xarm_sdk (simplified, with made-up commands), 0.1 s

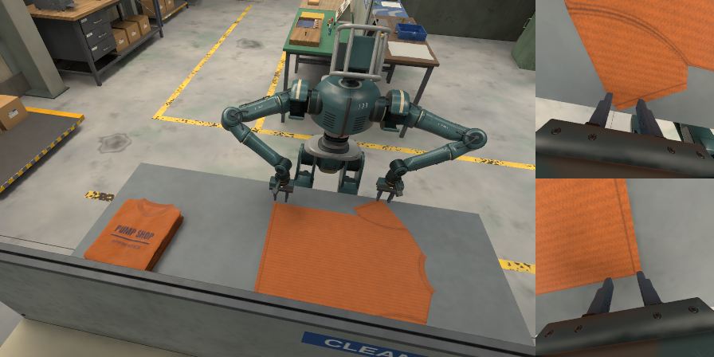R 323 -232 857, -1 0 -100, -1 -100 0, 42. L 230 260 859, -1 -1 -100, -2 -100 1, 42. Base. Camera 1263 -160 1906, -71 -10 -70, -17 98 3
right.set_servo_cartesian([322.7, -231.6, 857.3, -179.8, 0.3, -0.5])
right.set_gripper_position(321)
left.set_servo_cartesian([230.1, 259.7, 858.8, 179.6, 0.3, -1.0])
left.set_gripper_position(322)
base.move(0.0, 0.0, 0.0)

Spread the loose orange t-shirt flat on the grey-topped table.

right.set_servo_cartesian([322.2, -232.1, 854.8, -179.8, 0.3, -0.5])
left.set_servo_cartesian([227.6, 259.6, 856.3, 179.6, 0.3, -1.0])
base.move(-0.2, 0.1, 0.0)
